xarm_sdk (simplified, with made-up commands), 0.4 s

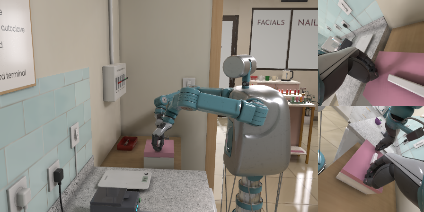R 513 -95 984, 1 -1 -100, 5 100 -1, 17, tips 16 30 124, 21 61 125, 4 63 125. L 506 85 984, 0 0 -100, -54 -84 0, 17, tips 16 -30 124, 21 -62 125, 4 -63 125. Base. Camera 369 1535 1508, 9 -98 -20, -100 -10 1
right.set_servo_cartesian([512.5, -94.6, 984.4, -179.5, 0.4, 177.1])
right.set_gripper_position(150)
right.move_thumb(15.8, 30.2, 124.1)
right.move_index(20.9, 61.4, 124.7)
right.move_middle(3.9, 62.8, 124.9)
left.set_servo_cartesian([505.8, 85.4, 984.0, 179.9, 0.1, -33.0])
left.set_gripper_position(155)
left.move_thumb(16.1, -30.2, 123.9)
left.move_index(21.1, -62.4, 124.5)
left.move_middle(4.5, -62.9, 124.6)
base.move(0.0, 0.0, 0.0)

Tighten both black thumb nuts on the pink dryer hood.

right.set_servo_cartesian([514.3, -91.9, 984.4, -180.0, 0.0, 140.7])
right.set_gripper_position(17)
right.move_thumb(17.5, 52.1, 116.2)
right.move_index(20.1, 48.8, 120.0)
right.move_middle(4.2, 54.3, 121.3)
left.set_servo_cartesian([505.7, 85.9, 983.9, 180.1, 0.1, -68.7])
left.set_gripper_position(26)
left.move_thumb(17.2, -51.2, 116.2)
left.move_index(20.3, -50.0, 120.2)
left.move_middle(4.8, -55.4, 121.7)
base.move(-0.1, -0.1, 0.0)
